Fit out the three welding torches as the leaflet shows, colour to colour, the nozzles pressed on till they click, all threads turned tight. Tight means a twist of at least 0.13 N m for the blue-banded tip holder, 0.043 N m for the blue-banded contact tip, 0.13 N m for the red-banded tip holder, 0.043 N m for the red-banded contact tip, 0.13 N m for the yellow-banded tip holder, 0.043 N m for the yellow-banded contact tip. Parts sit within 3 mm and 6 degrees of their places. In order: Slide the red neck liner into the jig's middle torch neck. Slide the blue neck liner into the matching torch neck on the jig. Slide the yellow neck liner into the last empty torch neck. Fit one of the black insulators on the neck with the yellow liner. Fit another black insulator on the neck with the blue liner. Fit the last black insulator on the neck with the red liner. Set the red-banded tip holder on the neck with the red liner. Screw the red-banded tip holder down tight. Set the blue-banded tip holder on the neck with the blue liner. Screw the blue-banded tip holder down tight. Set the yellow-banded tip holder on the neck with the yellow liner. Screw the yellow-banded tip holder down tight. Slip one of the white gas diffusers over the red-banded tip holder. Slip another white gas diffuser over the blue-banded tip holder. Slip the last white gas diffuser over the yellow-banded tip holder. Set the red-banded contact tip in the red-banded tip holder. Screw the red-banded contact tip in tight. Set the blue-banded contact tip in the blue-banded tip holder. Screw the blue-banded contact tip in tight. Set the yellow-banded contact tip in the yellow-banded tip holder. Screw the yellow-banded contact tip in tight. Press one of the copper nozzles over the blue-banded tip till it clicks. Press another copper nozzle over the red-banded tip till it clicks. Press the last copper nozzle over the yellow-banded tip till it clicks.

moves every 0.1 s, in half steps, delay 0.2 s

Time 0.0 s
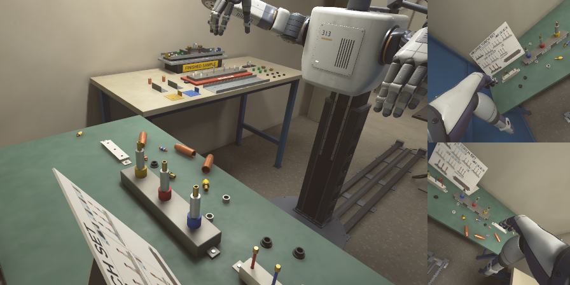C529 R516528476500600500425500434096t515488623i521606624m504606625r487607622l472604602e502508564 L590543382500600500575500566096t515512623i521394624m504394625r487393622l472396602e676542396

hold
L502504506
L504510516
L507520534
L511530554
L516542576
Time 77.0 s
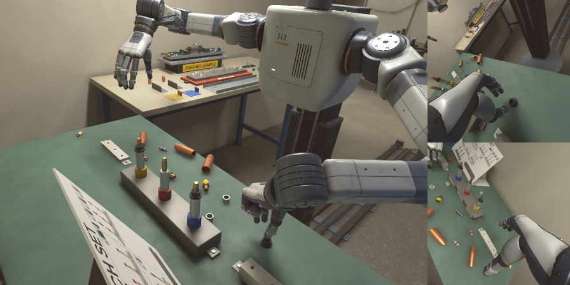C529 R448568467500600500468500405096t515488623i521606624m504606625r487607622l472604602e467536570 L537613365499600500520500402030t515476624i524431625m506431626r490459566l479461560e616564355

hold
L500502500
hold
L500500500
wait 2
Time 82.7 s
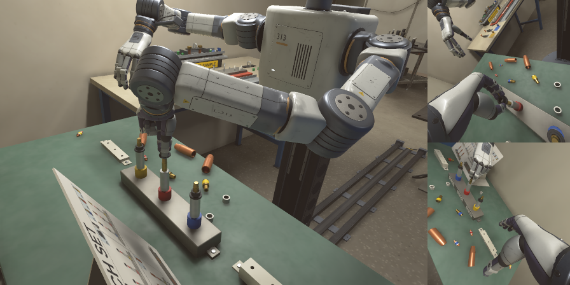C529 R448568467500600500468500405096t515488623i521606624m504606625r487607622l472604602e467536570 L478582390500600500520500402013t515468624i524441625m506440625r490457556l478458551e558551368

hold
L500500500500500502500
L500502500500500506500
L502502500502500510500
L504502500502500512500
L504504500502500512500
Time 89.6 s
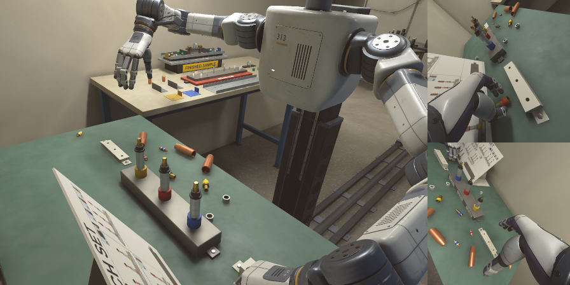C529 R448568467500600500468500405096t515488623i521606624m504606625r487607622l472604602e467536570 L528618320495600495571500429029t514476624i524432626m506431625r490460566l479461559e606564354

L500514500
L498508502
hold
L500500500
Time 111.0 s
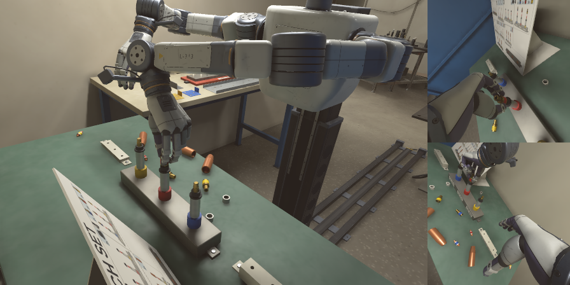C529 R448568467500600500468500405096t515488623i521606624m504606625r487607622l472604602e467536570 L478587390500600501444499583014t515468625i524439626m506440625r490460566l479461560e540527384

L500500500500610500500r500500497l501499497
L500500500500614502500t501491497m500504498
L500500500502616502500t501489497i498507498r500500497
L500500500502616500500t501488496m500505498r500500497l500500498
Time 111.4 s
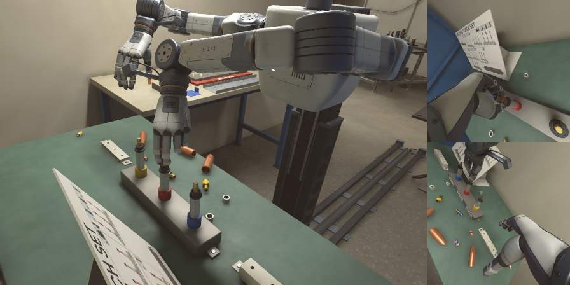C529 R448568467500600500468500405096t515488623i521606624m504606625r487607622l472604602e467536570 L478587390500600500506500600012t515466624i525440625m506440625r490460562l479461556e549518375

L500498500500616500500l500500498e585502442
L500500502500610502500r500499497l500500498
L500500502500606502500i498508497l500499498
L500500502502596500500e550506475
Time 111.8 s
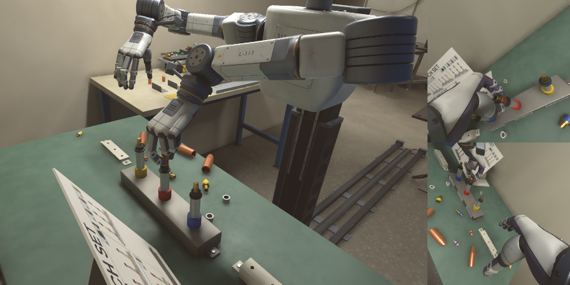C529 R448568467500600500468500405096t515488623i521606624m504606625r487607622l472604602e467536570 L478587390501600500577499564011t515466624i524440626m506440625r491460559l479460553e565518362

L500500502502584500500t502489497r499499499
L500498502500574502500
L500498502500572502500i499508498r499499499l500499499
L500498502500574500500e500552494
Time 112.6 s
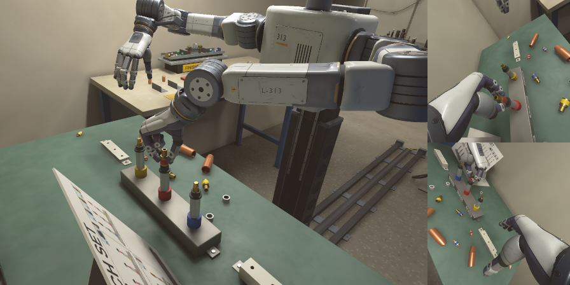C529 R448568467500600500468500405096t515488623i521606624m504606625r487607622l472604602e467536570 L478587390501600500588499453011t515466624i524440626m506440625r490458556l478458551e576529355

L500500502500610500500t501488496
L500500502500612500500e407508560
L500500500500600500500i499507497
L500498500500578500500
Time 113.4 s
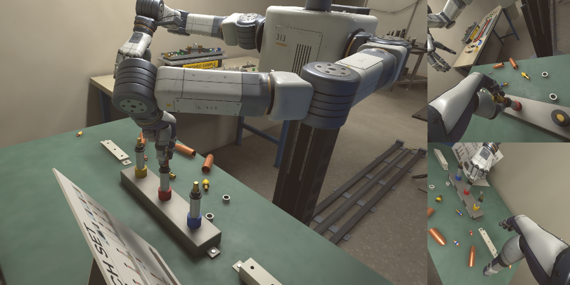C529 R447568467500600500468500405096t515488623i521606624m504606625r487607622l472604602e467536570 L478587390500600501486501401011t515467624i524441625m506441624r490457556l478458550e551538371

Lt501490497i499504499m500503499
Lt500497499i500501500m500501500
L500498500496496500500t500501500i500499500m500499500
L500500500498480500500t500503500i500497500m500497500
L502500498498460500500i500496500m500496500
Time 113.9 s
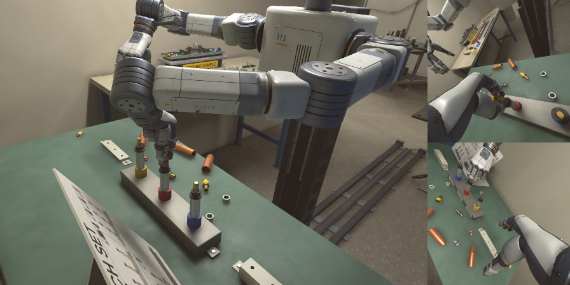C529 R447568467500600500468500405096t515488623i521606624m504606625r487607622l472604602e467536570 L478587390500600501485501401012t515468624i524441625m506441625r490457556l478458550e550538372

L502500498498428500500i500497500e565500447
L502500498498402500500t500501500
L502500498500390500500i500499500r500501502l500501502e597480438
L504502500502392502500m500499500r500501504l500501503
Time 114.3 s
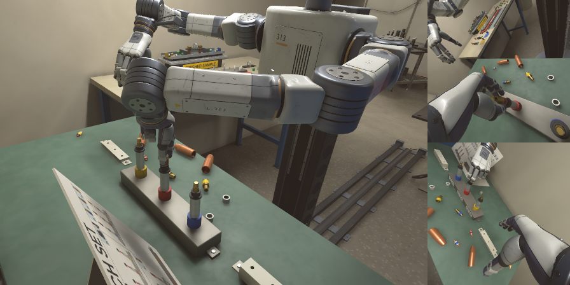C529 R447568467500600500468500405096t515488623i521606624m504606625r487607622l472604602e467536570 L478587390500600499511499401019t514471624i524437625m506437625r490457556l478458550e557539366

Re498504496 L500498502502402502500r500503505l501502506e565450467
L500498502500412502500t501500500r500501506l500500504
L500498500500420502500r500500504l500500502
L502500500500422502500r500499503l500500502
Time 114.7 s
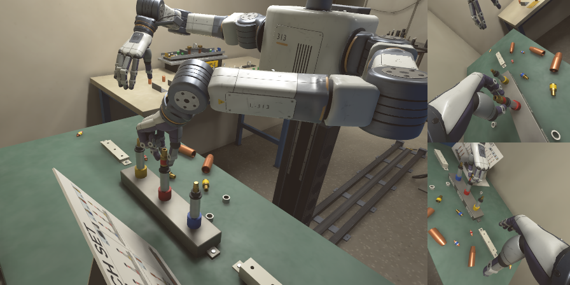C529 R448568467500600500468500405096t515488623i521606624m504606625r487607622l472604602e467536570 L478587390501600500576499434020t514471624i524436625m506436625r490459560l478460554e574533356

L502500502500426500500i499499500r500500502
L500500502500426500500r500500502e492478506
L498500502500420500500l500500502
L498500502500412500500r500500501
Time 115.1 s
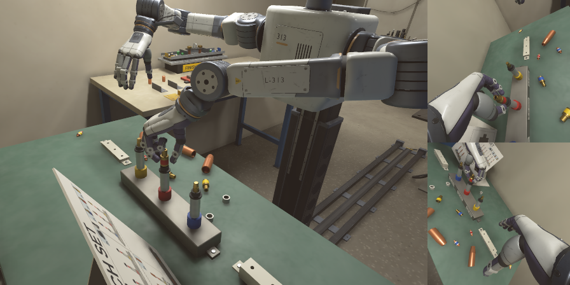C529 R448568467500600500468500405096t515488623i521606624m504606625r487607622l472604602e467536570 L478587390501600500599499483021t515471624i524436625m506436625r490459564l478460557e577522355

L498500500500404500500
L498500500500396500500l501501501e435494535
L498500500500388500500
L498500502500386498500e413498558
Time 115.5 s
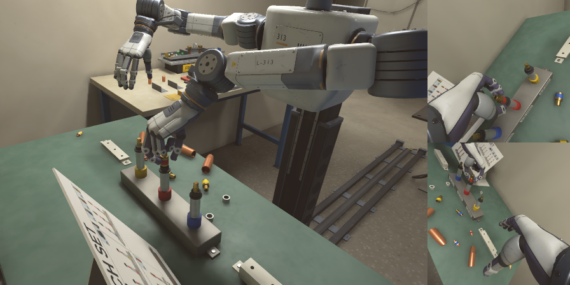C529 R448568467500600500468500405096t515488623i521606624m504606625r487607622l472604602e467536570 L478587390501600500591499542021t515471624i523435625m506436625r490459566l478460559e571520358

L498502502500384498500
L498500502498384498500
L500502502500384498500e427524565
L500500502500386498500
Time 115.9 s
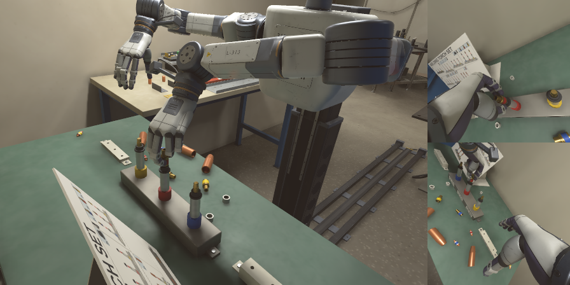C529 R448568467500600500468500405096t515488623i521606624m504606625r487607622l472604602e467536570 L478587390499600501535499594021t515471624i523435625m506436625r490460566l479461560e555520368

L500500500500394498500
L500502502502410496500
L500502500502436498500e471518537
L500502500500468500500
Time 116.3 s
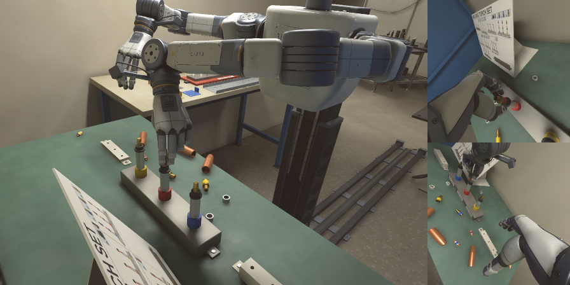C529 R447568467500600500468500405096t515488623i521606624m504606625r487607622l472604602e467536570 L478587390499600500458500591021t515471624i523435625m506436625r490460566l479461560e542526381

L502498500
L502500502
hold
Lt500495500i500505500m500504500
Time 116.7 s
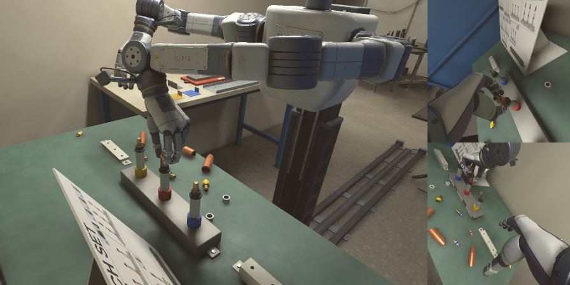C529 R447568467500600500468500405096t515488623i521606624m504606625r487607622l472604602e467536570 L478587390499600500434499575021t515471624i523435625m506436625r490460566l479461560e538529385

hold
L500500500500502498500t500495500i500505500m500504500
L500500500500504498500t500496500i500501500
L500500500500512500500t500496499i500503499
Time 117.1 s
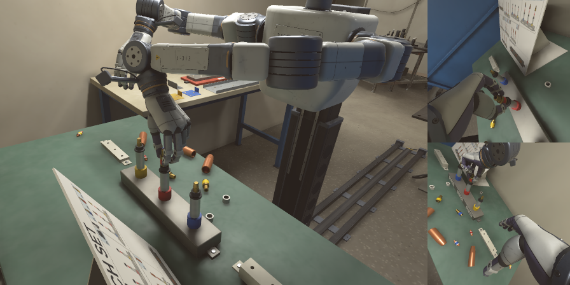C529 R447568467500600500468500405096t515488623i521606624m504606625r487607622l472604602e467536570 L478587390499600500434499575015t515468624i523438626m506438625r490460566l479461560e539529385

L500500500500522500500t500492497i499505498m500503498r500500498l500500498
L500500500500542500500t501488495i499508497m499506497r500500497e518468482
L500500500500566500500t501488496l501500497e529448471
L502498500500588500500r500500497l501499497
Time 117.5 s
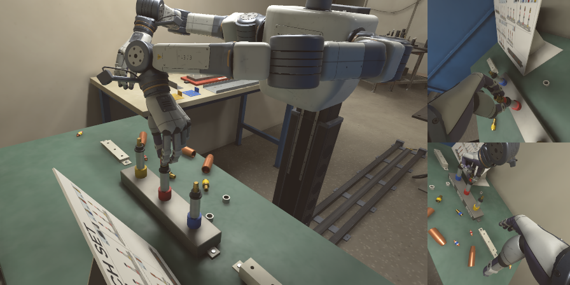C529 R447568467500600500468500405096t515488623i521606624m504606625r487607622l472604602e467536570 L478587390500600500440500580013t516467624i524439626m507439625r490460566l479461559e539528384

L502498500502604500500r500500497
L502498500502612500500l500500498
L502498500500616500500t500489497r500500497l500500498
L502498500500616502500
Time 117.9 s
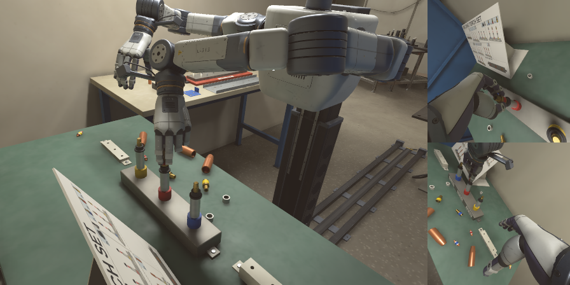C529 R447568467500600500468500405096t515488623i521606624m504606625r487607622l472604602e467536570 L478587390500600500493500600011t516466624i524440625m506440624r490460562l479460556e547520377

L502500500500616502500r500499497l500499498e587496438
L502500500502614500500
L502498500502608500500
L500498500502602500500r500499498l500499498e561510467
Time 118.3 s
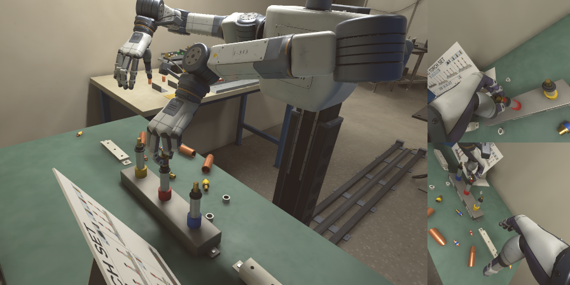C529 R447568467500600500468500405096t515488623i521606624m504606625r487607622l472604602e467536570 L478588390501600500568500573011t516466624i524440625m506440624r490460559l479460553e563518363

L500500500502592502500
L500498500502580502500
L500498500502576502500r499499499
L498498500500574502500
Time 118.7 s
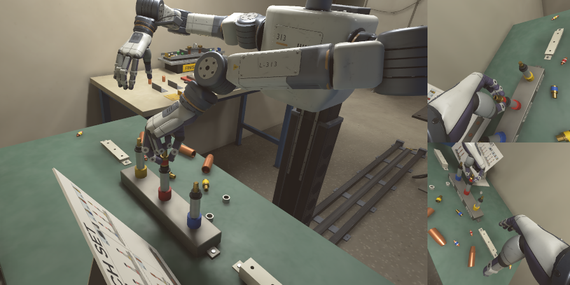C529 R447568467500600500468500405096t515488623i521606624m504606625r487607622l472604602e467536570 L478588390501600500600499510011t516465624i524439625m505440625r490458556l478459551e575519357

L498498500500574502500e496558496
L500498498500574500500
L500500498500584500500
L498500500500594500500
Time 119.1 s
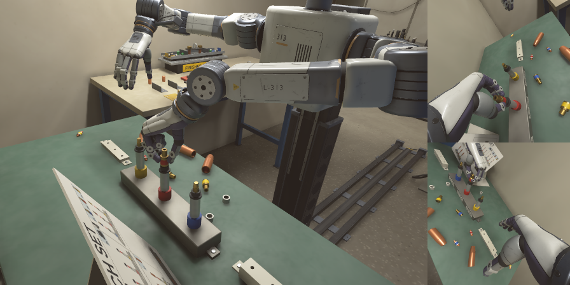C529 R448568467500600500468500405096t515488623i521606624m504606625r487607622l472604602e467536570 L478587390500600500591500459011t515466624i524440625m505440625r490458556l478459551e577527355

L498500500500604500500
L498500500500612500500
L498500500500606500500e407502564
L498500502498590500500
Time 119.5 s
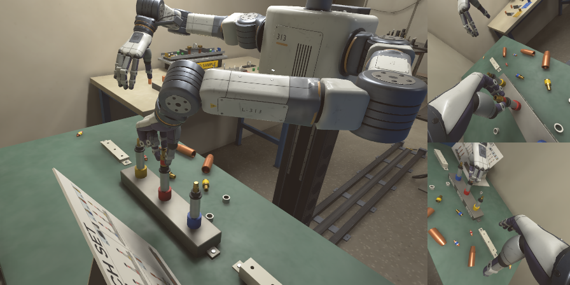C529 R448568467500600500468500405096t515488623i521606624m504606625r487607622l472604602e467536570 L478588390500600500549500413011t516466624i524440625m505440624r490458556l478459551e567538359

L500498502498562500500
L500498502498530498500t498488496m501504499r500499500
hold
hold
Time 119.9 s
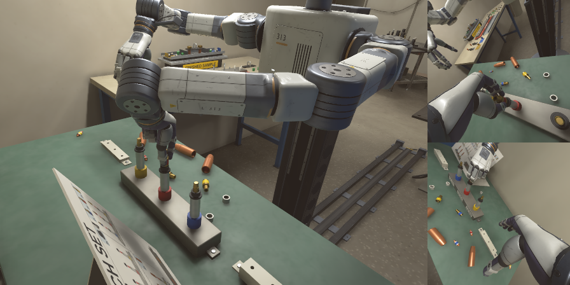C529 R447568467500600500468500405096t515488623i521606624m504606625r487607622l472604602e467536570 L478588390499600501489501401011t516466624i524440625m505441624r490458556l478459551e552538370

hold
Lt500494498i499503499m500502499
L500500500498496500500t501500500i500499500m499500500
L500500500498482500500t500502500i500498500m500498500
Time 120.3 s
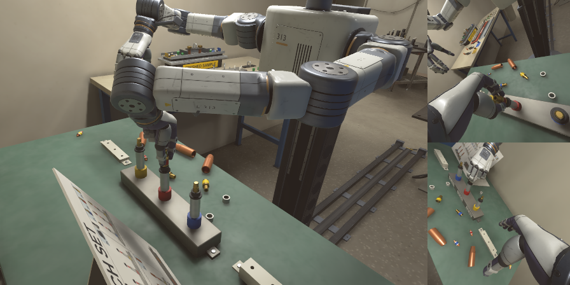C529 R448568467500600500468500405096t515488623i521606624m504606625r487607622l472604602e467536570 L478588390500600501485501401011t515466624i524441625m506440625r490457556l478459551e550538372

L500500500498460500500t500503500i500496500m500496500
L502500500498430500500e565498447
L502500498498402500500i500498500
L504498498500390500500
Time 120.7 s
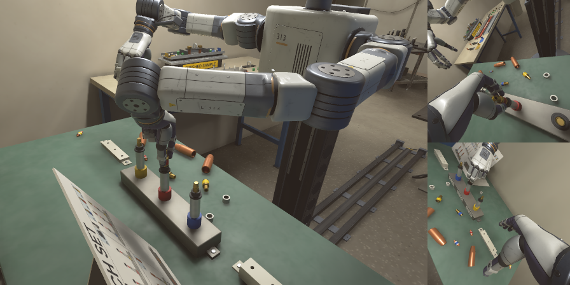C529 R447568467500600500468500405096t515488623i521606624m504606625r487607622l472604602e467536570 L478587390500600500493500400015t515469625i524439625m506439625r490457556l478459551e554539369

Re498500500 L504500500502392502500r500501502l500501502e585470452
L502498502502402502500r500502506l501502505e563448467
L500500502500412502500i500499500m500499500r500501504l500501504
L500500502500420500500r500503504
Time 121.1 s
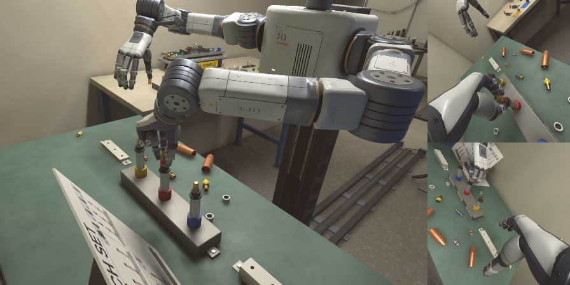C529 R448568467500600500468500405096t515488623i521606624m504606625r487607622l472604602e467536570 L478587390501600499563499423019t515470624i524436625m506436625r490457556l478459551e571536357

L500502502500424500500r500502504l500500502e510436502
L500500500500426500500e502456504
L500498502500424502500e496482504
L500500502502418500500r500500502l501500502
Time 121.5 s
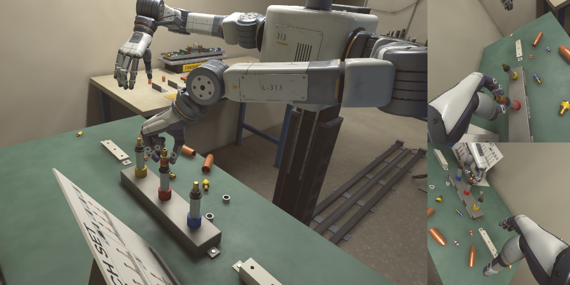C529 R448568467500600500468500405096t515488623i521606624m504606625r487607622l472604602e467536570 L478588390501600500595499470020t515470624i524436625m506435625r490460562l478460555e577524355

L500500500500412500500r500499502
L498500500500404500500
L498500502498396500500l500500501e433488537
L498500502500388500500
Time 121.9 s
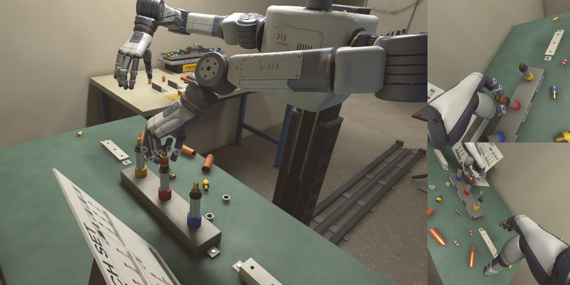C529 R448568467500600500468500405096t515488623i521606624m504606625r487607622l472604602e467536570 L479587390501600501597499525020t515470624i524436625m506435625r490461565l479460558e574521357

L498500500500386498500l500501501
L498502500500384498500e413508564
L498502500500384498500
L498500500498384498500
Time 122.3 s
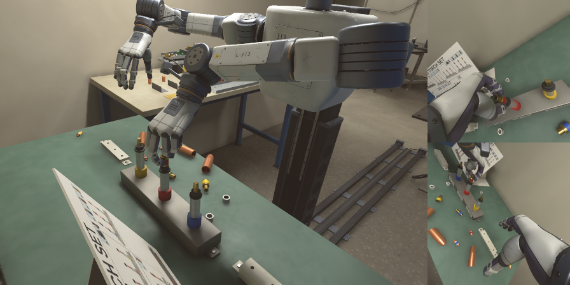C529 R448568467500600500468500405096t515488623i521606624m504606625r487607622l472604602e467536570 L478587390499600501553499585020t515471624i524436625m506435625r490460566l478461559e560521365

L500502502500386496500e429516571
L500502502502394496500e441508567
L500498502500410498500
L502500502500436498500
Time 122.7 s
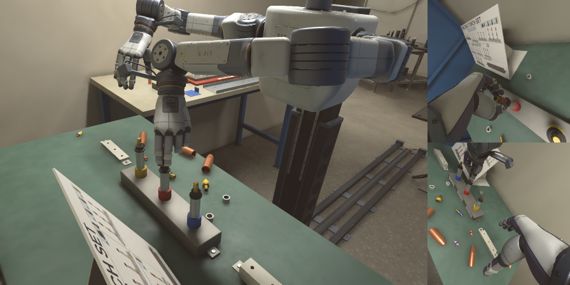C529 R448568467500600500468500405096t515488623i521606624m504606625r487607622l472604602e467536570 L478588390499600500475499597020t515471624i524436625m506435625r490460566l478461559e544524378

L502500500500468498500
hold
L500500500
hold
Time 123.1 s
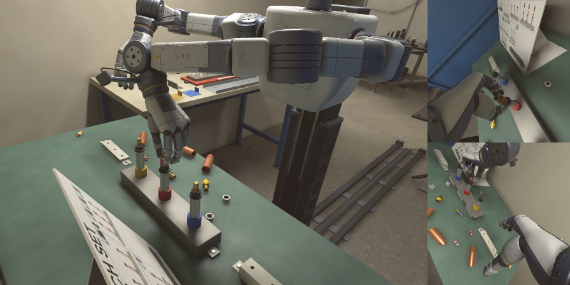C529 R447568467500600500468500405096t515488623i521606624m504606625r487607622l472604602e467536570 L478587390500600500434500575020t515471624i524436625m506435625r490460566l478461559e538527386

Lt500495500i500504500m500505500
hold
L500500500500502502500
L500500500500504502500t500501500i500499500
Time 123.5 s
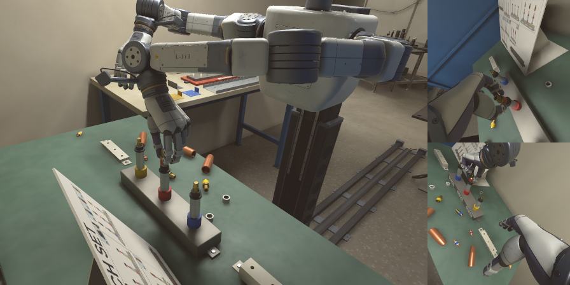C529 R447568467500600500468500405096t515488623i521606624m504606625r487607622l472604602e467536570 L478587390500600500434500575016t515469624i524437625m506437625r490460566l478461559e538527386

L500500500500510500500t500495498i499501499m500502499r500500499
L500500500500522500500t501490497i499504499m500504498r500500497l501499498
L500500500500542500500e514480482
L500500500500566500500t500493499m500503499r500500497l501499497e527460471
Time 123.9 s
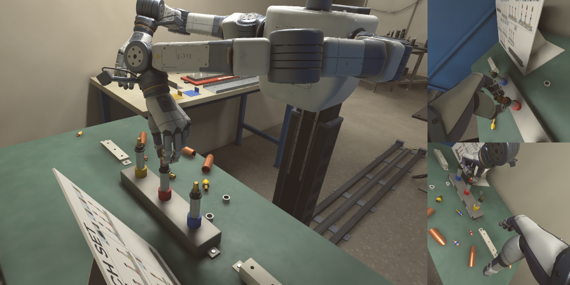C529 R448568467500600500468500405096t515488623i521606624m504606625r487607622l472604602e467536570 L478587390500600500438500578014t515467624i524438625m506439625r490460566l478461559e539526385

L500500500500588500500t500493498r500500497
L502500500500606500500m500504499l500500498
L502500498502614500500t500491497i499504499m500504498r500500497l500500498
L500500498502616500500t500490497i499505499m500505498l500500498
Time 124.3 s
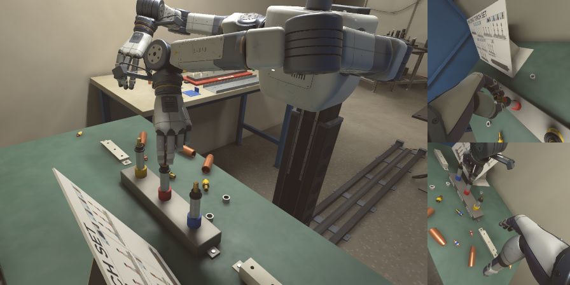C529 R448568468500600500468500405096t515488623i521606624m504606625r487607622l472604602e467536570 L478587391500600500483500599012t516466624i524438625m506439625r490460562l479460556e544520380

L500500500500616500500t500489496i499505498r500499497l500499498e579492436
L500500500500616500500r500499497l500499498
L500500500500614500500t500490497l500499498e583500446
L500500500502608502500t500489497m500505498r500499498l500499498
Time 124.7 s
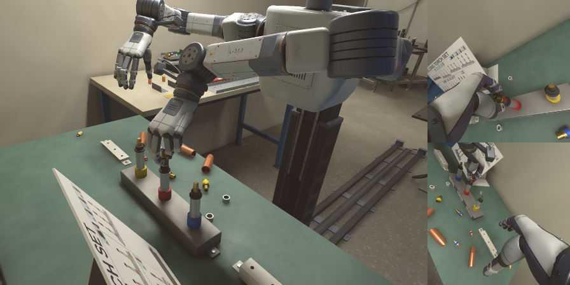C529 R448568467500600500468500405096t515488623i521606624m504606625r487607622l472604602e467536570 L478588390501600500561499579012t516466624i523439625m506440625r490459559l478460554e558517367

L500498500502602502500e561508467
L500500502502588502500
L500500502500578502500r499499499
L498500502500574502500
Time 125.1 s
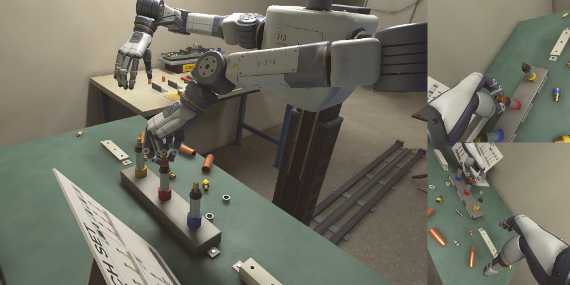C529 R448568467500600500468500405096t515488623i521606624m504606625r487607622l472604602e467536570 L478588390501600500599499517012t516465624i524438625m506440625r490458557l478458551e573518358

L498500502500574500500t499494498i500504499m500504498r500499499
L498498502500574500500t499493497e500564494
L498498502500574500500t499492497e488584498
L500500500500582500500i499502499
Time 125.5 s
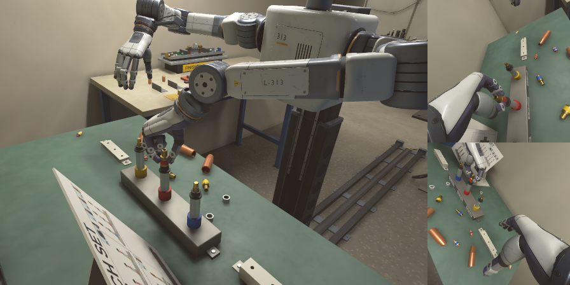C529 R448568467500600500468500405096t515488623i521606624m504606625r487607622l472604602e467536570 L478588390501600499594499466012t515466624i524439625m506440625r490458556l478458551e577523355

L500500500500594500500t500489497
L500500500500604500500t500488497i499503499m499505498
L498500500500612500500i499504499
L498500502500608500500
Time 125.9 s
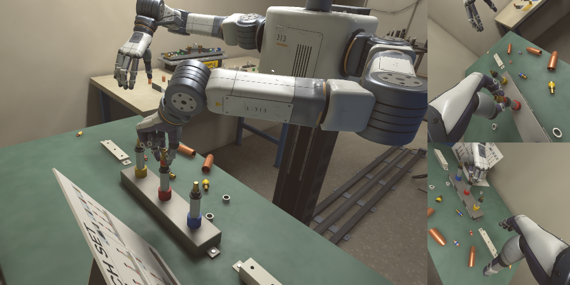C529 R448568467500600500468500405096t515488623i521606624m504606625r487607622l472604602e467536570 L478588390501600499566499425012t515466624i524439624m506439625r490457556l478458551e572537357

L498500502500592500500i499505499e413488564
L500498502498566500500
L500498502498534500500
hold
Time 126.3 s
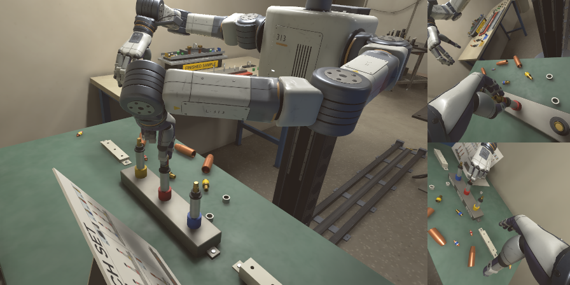C529 R447568467500600500468500405096t515488623i521606624m504606625r487607622l472604602e467536570 L478588390499600501494501400011t516466624i523439625m505440624r490457556l478458551e554540368

hold
L500500502496500498500t499490497i500503499m500503499
L500500502496496498500t500496499i500501500m500501500
L500500502498482498500t500501500i500499500m500499500
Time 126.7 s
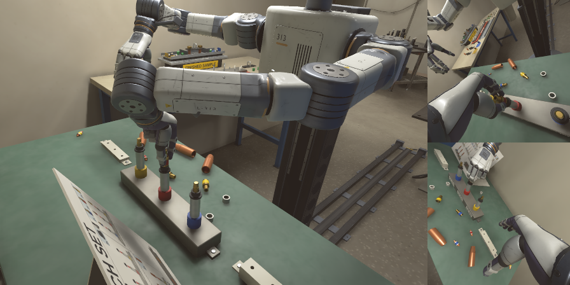C529 R448568467500600500468500405096t515488623i521606624m504606625r487607622l472604602e467536570 L478588390499600501485501401011t516466624i523440625m505440624r490457556l478458551e550539372

L500500500498460500500t500503500i500497500m500497500
L500500498498428500500i500497500m500497500
L502500498498402500500e593498434
L504500498500392500500i499500500
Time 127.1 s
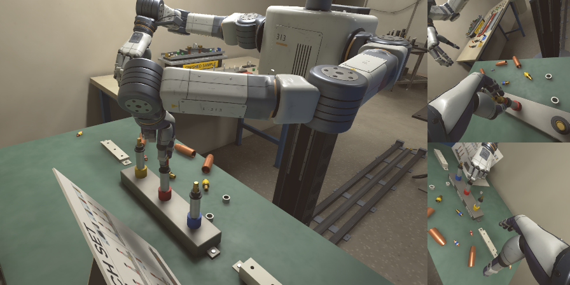C529 R447568467500600500468500405096t515488623i521606624m504606625r487607622l472604602e467536570 L478588390500600500504500400016t515470625i523438625m505439625r490457556l478458551e553539369

L504500500500392502500t500501500i500501500r500501502l500501501
L502500502500400502500i500499500m500499500r500503503l500500503e569454463
L500498502500408502500r500502506l501502505
L500498500500416502500m501499500r500501504l500501503
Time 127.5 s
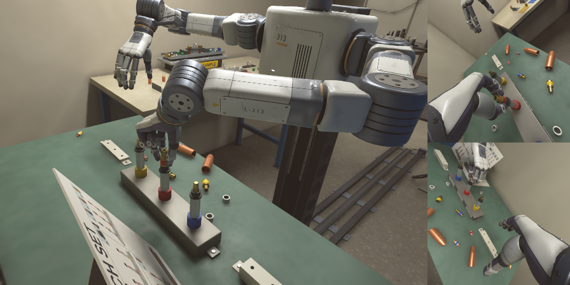C529 R448568467500600500468500405096t515488623i521606624m504606625r487607622l472604602e467536570 L478588390501600499570499428018t515470624i523437625m505437625r490458557l478459552e571538357

L500502502500422500500r500500503
L500500500500424500500r500500502l500500502e504476500
L500500502500422500500r500500502
L500500500500414500500r500500502
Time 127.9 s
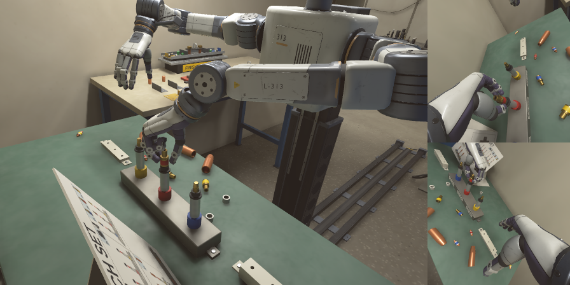C529 R448568467500600500468500405096t515488623i521606624m504606625r487607622l472604602e467536570 L478588390501600500598499478020t515471624i523436625m506436625r490460562l478460555e577527355

L498500500500408500500r500500502l500500502
L498500502500400500500r500500502
L498500502500392500500m500499500r500500502
L498500500498386500500l501501501e417498550
